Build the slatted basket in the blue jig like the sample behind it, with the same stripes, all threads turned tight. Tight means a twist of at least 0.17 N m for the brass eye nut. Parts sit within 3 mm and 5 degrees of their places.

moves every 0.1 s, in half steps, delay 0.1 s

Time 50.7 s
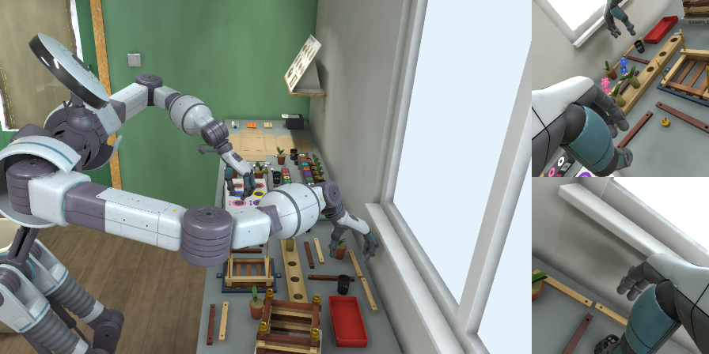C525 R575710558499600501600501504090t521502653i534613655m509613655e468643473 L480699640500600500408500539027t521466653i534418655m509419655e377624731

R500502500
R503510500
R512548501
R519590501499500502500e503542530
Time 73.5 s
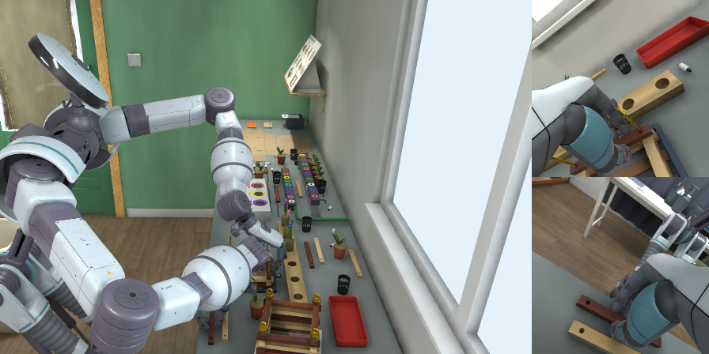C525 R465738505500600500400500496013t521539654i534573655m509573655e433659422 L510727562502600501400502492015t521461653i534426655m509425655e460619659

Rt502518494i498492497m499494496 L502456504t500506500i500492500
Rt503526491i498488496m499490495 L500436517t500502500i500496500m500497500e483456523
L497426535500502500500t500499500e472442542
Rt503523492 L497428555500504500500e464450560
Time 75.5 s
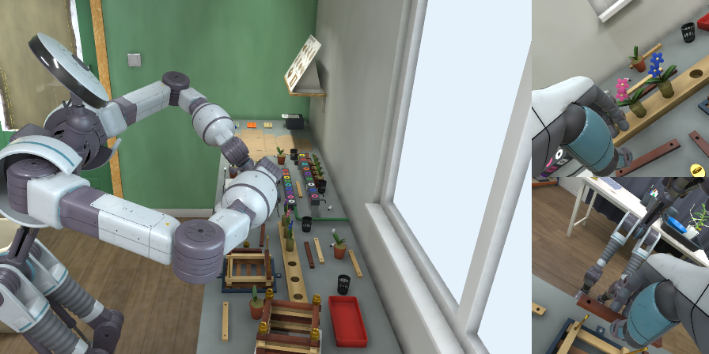C525 R475701563499600499400499496010t521542653i534572654m509573654e465649464 L505710634500600500400500504027t521466653i534419655m509419655e408618718

hold
hold
hold
hold
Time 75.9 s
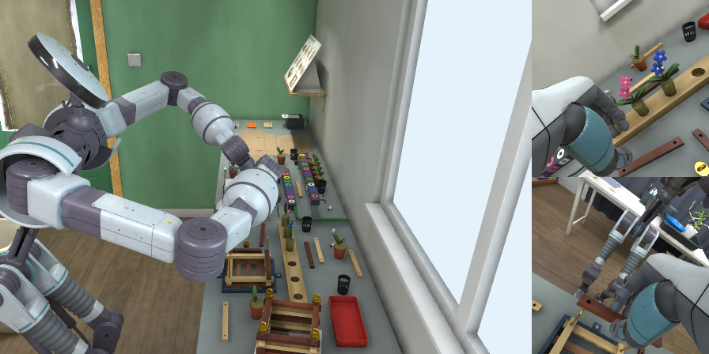C525 R475700564499600500400499496010t521542653i534572654m509573654e466649467 L505710635500600500400500505027t521466653i534419655m509419655e406619719

R500500503
R499500504 L499502502
hold
hold
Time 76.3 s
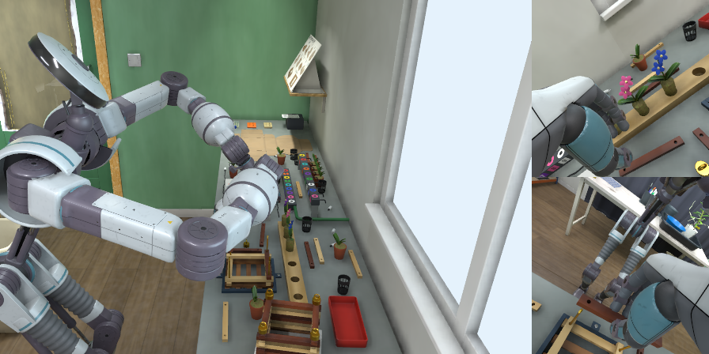C525 R475700565499600500400499496010t521542653i534572654m509573654e466649468 L505710636500600500400500505027t521466653i534419655m509419655e406619719

R500504500 L502500501
R500522500499502502500
R497540500499504502500 L500500500
R497542500
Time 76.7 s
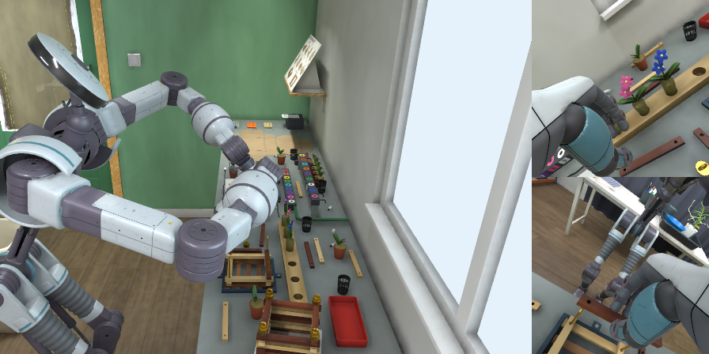C525 R475703565499600499400499497010t521542653i534572654m509573654e466650468 L505710636500600500400500505027t521466653i534419655m509419655e406619719

R498530499
R500514500e502500501
hold
hold
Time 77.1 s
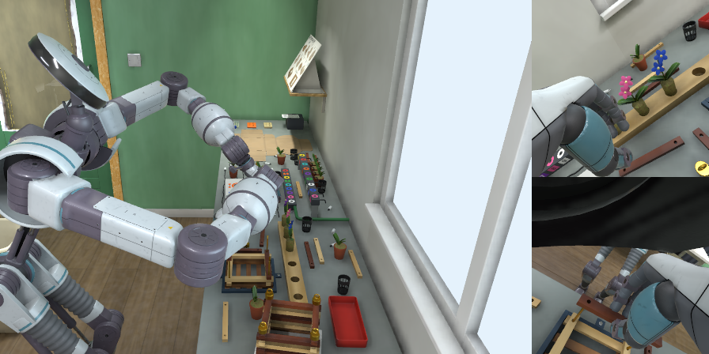C525 R475709565499600499400499498010t521542653i534572654m509573654e465653468 L505710636500600500400500505027t521466653i534419655m509419655e406619719

Rt502522493
R500506500 L500508500
R500534500 L500550500
R502566501 L500598500e525538489
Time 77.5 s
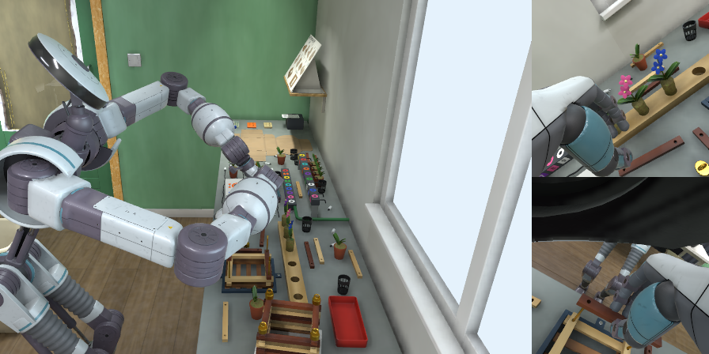C525 R475710565499600499400499498010t521542653i534572654m509573654e465653468 L505712636500600500400500505027t521466653i534419655m509419655e406619719

R502584501 L500622500e529546487
R502580501 L502616501501500498500e528550486
R500554500 L500580500e520536490
R497526500 L498542499
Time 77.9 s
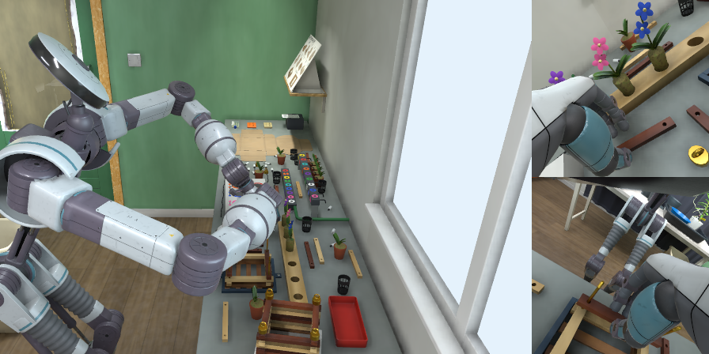C525 R475726565498600499400498498010t521542653i534572654m509573654e464660469 L505736636500600501400500505027t521466653i534419655m509419655e412628717

R497508500 L498512499
hold
hold
Lt501500500
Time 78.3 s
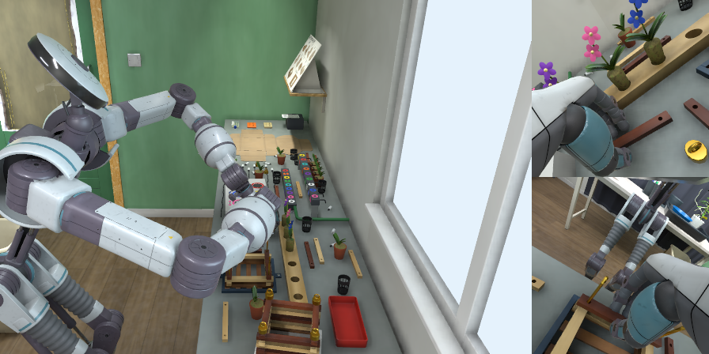C525 R475728565499600499400499498010t521542653i534572654m509573654e464662469 L505738636501600500400501505026t521465653i534419655m509419655e413631716

Rt501517495i498491497m499492497 Lt501499500i499503500m500502500
Rt500506499i499497499m500497499 L500502503t501496500i500506500m500505500
R502500501t500499500i500501500m500501500 Lm500505500
Lt500496500i500507499m500505500
Ri500501500m500501500 Lt500496500i500507499m500505500
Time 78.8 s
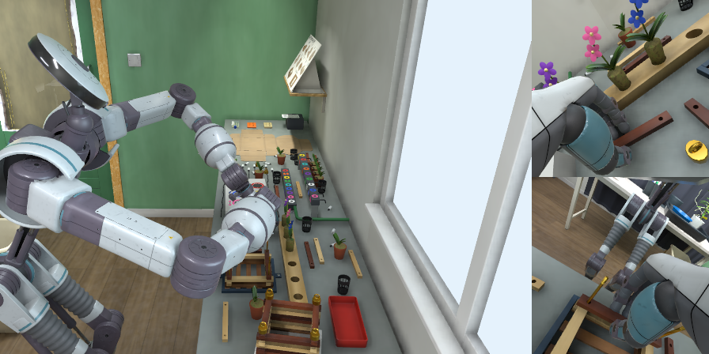C525 R475728565499600499400499498012t521541654i534573655m509574654e464662469 L505738636501600500400501505019t522462653i534423655m509423655e413631716

Rt500499500m500501500 Lm500505500
R500498500t500497500i500503500m500503500 Lt500501500i500499500m500505500
R500488500t500494500i500508500m500507500 Lt500495499i499502500m500502499
R500472500i500507500m500505500 Lt501486496i498506498m500505497
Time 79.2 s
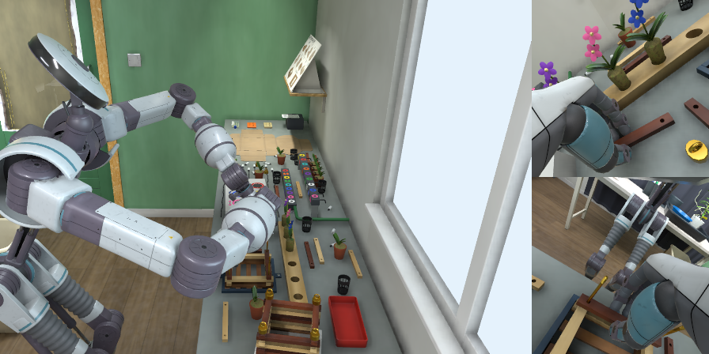C525 R475728565499600499400499498016t521539653i534575655m509576654e464662469 L505738636500600500400500505013t522461653i534428655m509428655e413631716

R500454497t500497500i500504500e504474495 Lt502477492i498510496m499508495
R500440493e504466491 Lt502476492i498510496m499510495
R503436482e502464484 Li498511496
R500442470 L500498500m499511495
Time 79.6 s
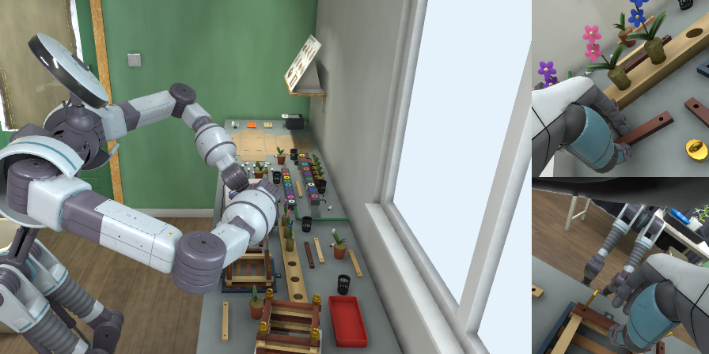C525 R475718564499600499400499498026t521534653i534582655m509581654e464657468 L505738636500600500400500505010t522459653i533428654m509428654e413631716

R500444463 L500476500i498512496
R499452457 L500446497500502500500
R499460450 L497414480500510500500e485458507
R501470441 L494396461500520500500e492448501
